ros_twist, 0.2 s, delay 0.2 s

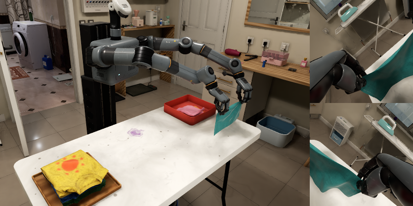R 716 55 161, 1 1 -100, 98 -21 1, 0, tips 18 44 121, 25 60 124, 6 58 124, -14 43 56. L 780 269 162, 1 -3 -100, -91 40 -2, 0, tips 16 -42 122, 24 -58 125, 6 -57 124, -14 -43 57. Base. Camera 982 -1097 735, -46 78 -43, 85 52 4

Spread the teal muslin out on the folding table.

right_twist: {linear: {x: 0.002, y: 0.002, z: 0.086}, angular: {x: 0.00, y: 0.00, z: 0.00}}
right_gripper: {position: 0.000}
right_thumb: {thumb_x: 0.000, thumb_y: 0.000, thumb_z: 0.000}
right_index: {index_x: 0.000, index_y: 0.000, index_z: 0.000}
right_middle: {middle_x: 0.000, middle_y: 0.000, middle_z: 0.000}
right_ring: {ring_x: 0.000, ring_y: 0.000, ring_z: 0.000}
left_twist: {linear: {x: 0.001, y: 0.000, z: 0.085}, angular: {x: 0.00, y: 0.00, z: 0.00}}
left_gripper: {position: 0.000}
left_thumb: {thumb_x: 0.000, thumb_y: 0.000, thumb_z: 0.000}
left_index: {index_x: 0.000, index_y: 0.000, index_z: 0.000}
left_middle: {middle_x: 0.000, middle_y: 0.000, middle_z: 0.000}
left_ring: {ring_x: 0.000, ring_y: 0.000, ring_z: 0.000}
cmd_vel: {linear: {x: 0.000, y: 0.000}, angular: {z: 0.00}}
